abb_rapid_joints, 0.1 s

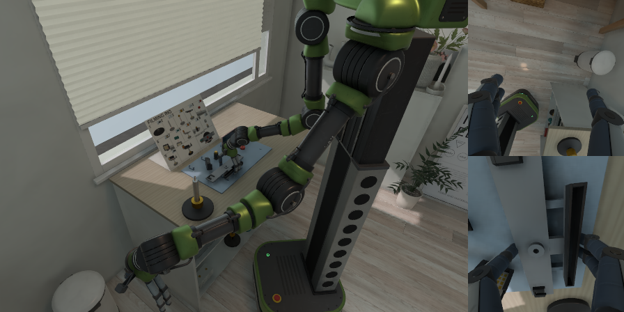R joints 14 -17 89 -22 -36 -136, 384 -310 830, 7 8 -99, -74 67 1, 81, tips 0 -50 145, 12 48 146, -12 48 146. L joints 26 31 61 38 -71 109, 671 437 1020, 9 3 -100, 79 -61 6, 126, tips 0 75 145, 12 -74 147, -12 -74 147. Torso joints 823. Base. Camera 465 862 1803, -7 -79 -60, -100 9 1
T_ROB_R: MoveAbsJ [14.5,-16.6,88.6,-22.4,-35.7,-136.1], vmax, fine, tool0;
T_ROB_R: g_MoveTo 81.2;
T_ROB_R: Set_thumb [0.0,-49.8,145.1];
T_ROB_R: Set_index [11.5,48.4,146.2];
T_ROB_R: Set_middle [-11.5,48.5,146.4];
T_ROB_L: MoveAbsJ [26.2,31.1,61.1,38.4,-70.5,108.7], vmax, fine, tool0;
T_ROB_L: g_MoveTo 126.1;
T_ROB_L: Set_thumb [0.0,75.2,145.4];
T_ROB_L: Set_index [11.5,-74.1,146.5];
T_ROB_L: Set_middle [-11.5,-74.1,146.5];
Set_torso [823.1];
Set_base [0.0,0.0,0.0];

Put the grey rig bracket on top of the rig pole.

T_ROB_R: MoveAbsJ [14.5,-17.2,90.5,-21.7,-36.9,-137.0], vmax, fine, tool0;
T_ROB_R: g_MoveTo 66.2;
T_ROB_R: Set_thumb [0.0,-14.1,139.1];
T_ROB_R: Set_index [11.5,17.4,142.2];
T_ROB_R: Set_middle [-11.5,19.5,142.5];
